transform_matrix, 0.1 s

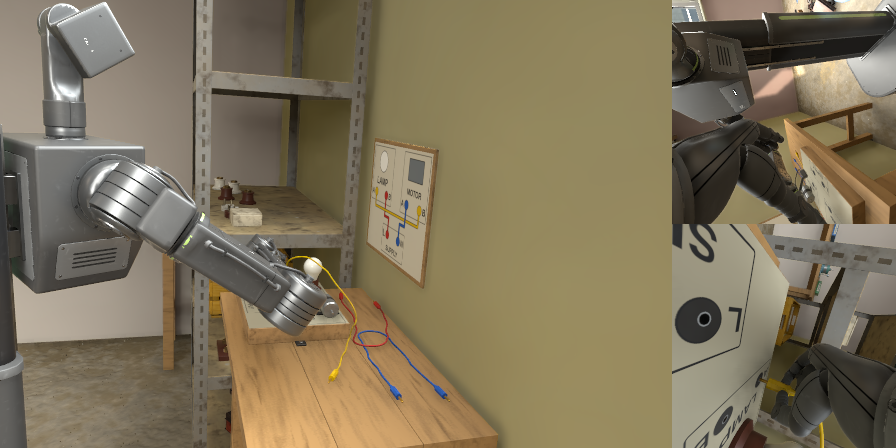R 585 16 65, 84 -15 -52, 17 98 0, 0, tips 14 30 90, 15 47 91, 5 38 53, -9 36 47, -18 35 43. L 348 228 166, 52 -62 -58, 76 65 -1, 81, tips 13 10 103, 18 -89 104, 3 -90 105, -11 -90 102, -24 -88 86. Base. Camera -267 -942 492, 71 67 -21, 69 -72 7
right matrix: -0.516 0.173 0.839 0.585 0.091 0.985 -0.147 0.016 -0.852 0.001 -0.524 0.065; gripper: 0.000; thumb: 0.014 0.030 0.090; index: 0.015 0.047 0.091; middle: 0.005 0.038 0.053; ring: -0.009 0.036 0.047; little: -0.018 0.035 0.043
left matrix: -0.378 0.763 0.524 0.348 0.439 0.646 -0.625 0.228 -0.815 -0.007 -0.579 0.166; gripper: 0.081; thumb: 0.013 0.010 0.103; index: 0.018 -0.089 0.104; middle: 0.003 -0.090 0.105; ring: -0.011 -0.090 0.102; little: -0.024 -0.088 0.086
base: 0.000 0.000 0.000

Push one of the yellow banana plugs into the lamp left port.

right matrix: -0.532 0.173 0.829 0.584 0.091 0.985 -0.147 0.016 -0.842 -0.003 -0.540 0.057; thumb: 0.018 0.050 0.076; index: 0.020 0.028 0.076; ring: -0.009 0.035 0.047
